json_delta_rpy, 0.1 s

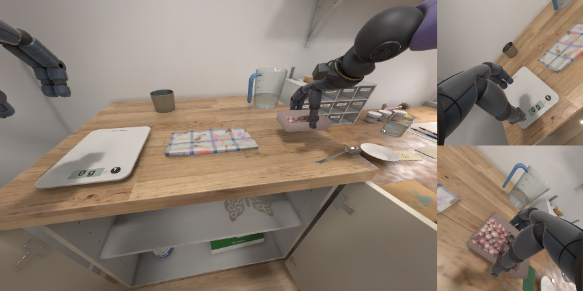R 580 -305 67, 0 1 -100, 99 -10 0, 76, tips 16 -9 105, 26 82 107, 7 82 107. L 479 211 176, 0 1 -100, -100 9 0, 60, tips 17 -2 106, 26 -78 107, 7 -78 107. Head -9 36. Camera 239 -14 237, 80 -12 -58, -15 -99 0

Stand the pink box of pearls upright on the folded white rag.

{"right": {"position": {"x": 0.4, "y": 14.7, "z": 0.5}, "rotation": {"roll": 0.0, "pitch": 0.0, "yaw": 0.4}, "grip": 0.73}, "left": {"grip": 0.73}}
